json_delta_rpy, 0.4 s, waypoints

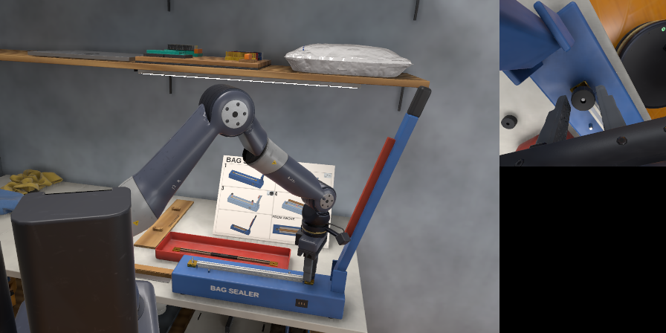R 118 -515 102, -1 0 -100, -72 69 0, 35. Base. Camera -655 -75 685, 90 -30 -32, -30 -95 5

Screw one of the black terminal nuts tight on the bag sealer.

{"arm": {"position": {"x": -0.3, "y": 0.2, "z": -0.6}, "grip": 0.00}, "base": {"forward": 0.1, "left": 0.0, "turn_left": 0.0}}
